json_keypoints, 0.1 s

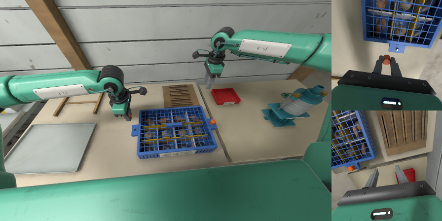R 588 -272 198, 0 -1 -100, 100 -6 0, 50. L 443 141 146, 1 1 -100, -100 5 -1, 23. Base. Camera 127 -7 576, 61 -6 -79, -9 -100 0
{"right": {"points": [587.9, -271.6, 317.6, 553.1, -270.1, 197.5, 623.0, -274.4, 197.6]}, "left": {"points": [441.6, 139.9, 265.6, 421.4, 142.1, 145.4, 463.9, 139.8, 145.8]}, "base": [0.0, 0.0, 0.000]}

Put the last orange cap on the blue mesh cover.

{"right": {"points": [588.0, -271.7, 317.3, 553.3, -270.1, 197.2, 623.2, -274.5, 197.4]}, "left": {"points": [413.0, 125.6, 265.2, 396.5, 127.4, 145.1, 430.1, 125.5, 145.2]}}
